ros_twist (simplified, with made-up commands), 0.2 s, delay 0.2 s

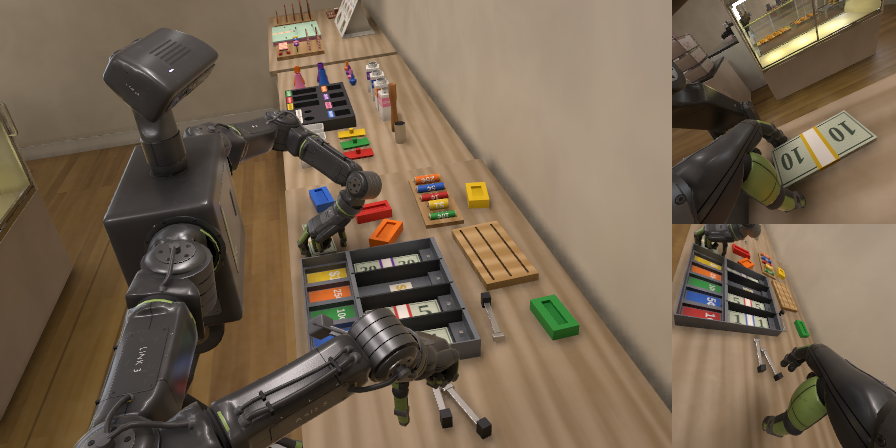R 353 -342 183, 0 0 -100, 63 78 0, 77, tips 15 1 124, 24 92 126, 6 93 125, -10 41 66, -22 39 59. L 260 314 18, -3 23 -97, 100 6 -1, 78, tips 15 0 125, 24 -93 126, 6 -93 125, -10 -41 66, -22 -39 59. Base. Camera 249 -911 847, 3 85 -53, 99 -12 -12

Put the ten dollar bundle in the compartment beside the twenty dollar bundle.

right_twist: {linear: {x: 0.000, y: 0.000, z: 0.000}, angular: {x: 0.00, y: 0.00, z: 0.00}}
right_gripper: {position: 0.076}
right_thumb: {thumb_x: 0.000, thumb_y: 0.000, thumb_z: 0.000}
right_index: {index_x: 0.000, index_y: 0.000, index_z: 0.000}
right_middle: {middle_x: 0.000, middle_y: 0.000, middle_z: 0.000}
right_ring: {ring_x: 0.000, ring_y: 0.000, ring_z: 0.000}
right_little: {little_x: 0.000, little_y: 0.000, little_z: 0.000}
left_twist: {linear: {x: -0.008, y: 0.014, z: 0.006}, angular: {x: -0.23, y: -0.06, z: 0.02}}
left_gripper: {position: 0.078}
left_thumb: {thumb_x: 0.000, thumb_y: 0.000, thumb_z: 0.000}
left_index: {index_x: 0.000, index_y: 0.000, index_z: 0.000}
left_middle: {middle_x: 0.000, middle_y: 0.000, middle_z: 0.000}
left_ring: {ring_x: 0.000, ring_y: 0.000, ring_z: 0.000}
left_little: {little_x: 0.000, little_y: 0.000, little_z: 0.000}
cmd_vel: {linear: {x: 0.000, y: 0.000}, angular: {z: 0.00}}
